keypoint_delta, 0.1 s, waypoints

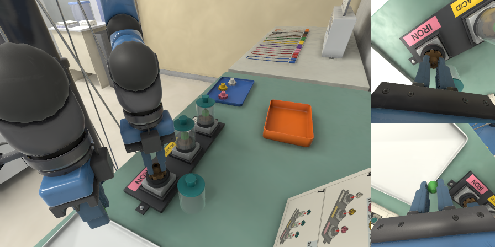R -162 292 179, 0 100 1, -32 0 95, 20. L -88 323 303, 0 100 0, 95 0 30, 17. Base. Camera 403, -4 58 82, 100 7 0

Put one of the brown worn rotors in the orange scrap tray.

R499500499496500520509500482 L499483501486500493518501503 B501500500
